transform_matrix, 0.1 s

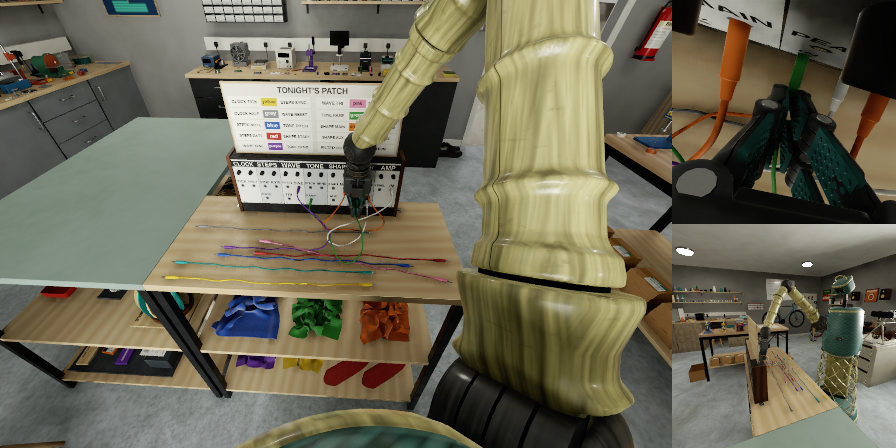R 660 -539 69, 11 -9 -99, -65 -76 0, 5. Base. Head -37 40. Camera 115 -49 622, 61 -46 -65, -60 -80 0
matrix: 0.755 -0.646 0.113 0.660 -0.639 -0.763 -0.093 -0.539 0.147 -0.002 -0.989 0.069; gripper: 0.005
base: 0.000 0.000 0.000
head: -0.645 0.705

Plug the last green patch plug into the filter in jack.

matrix: 0.751 -0.646 0.136 0.674 -0.637 -0.763 -0.109 -0.550 0.174 -0.005 -0.985 0.067; gripper: 0.000
